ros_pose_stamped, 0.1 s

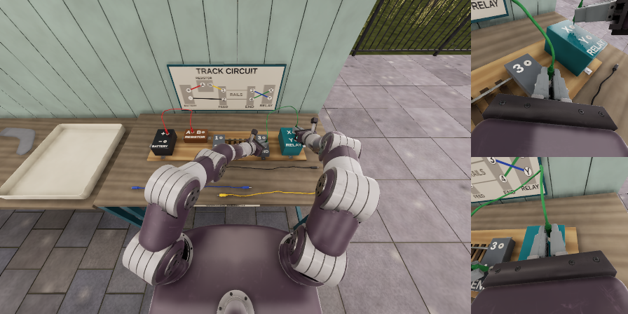R 685 -338 128, 89 15 -42, 17 -99 0, 11. L 618 -161 82, 59 -69 -42, -76 -65 -1, 11. Base. Camera 17 -1 780, 59 1 -81, 1 -100 0
right_pose: {position: {x: 0.6854, y: -0.3377, z: 0.1278}, orientation: {x: -0.841, y: -0.071, z: -0.535, w: 0.044}}
right_gripper: {position: 0.0111}
left_pose: {position: {x: 0.6176, y: -0.1610, z: 0.0824}, orientation: {x: 0.764, y: -0.357, z: 0.489, w: 0.222}}
left_gripper: {position: 0.0109}
base: {forward: 0.0000, left: 0.0000, turn_left: 0.000}

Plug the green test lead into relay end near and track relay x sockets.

right_pose: {position: {x: 0.6857, y: -0.3378, z: 0.1235}, orientation: {x: -0.841, y: -0.070, z: -0.535, w: 0.044}}
right_gripper: {position: 0.0000}
left_pose: {position: {x: 0.6178, y: -0.1609, z: 0.0772}, orientation: {x: 0.764, y: -0.357, z: 0.490, w: 0.222}}
left_gripper: {position: 0.0003}
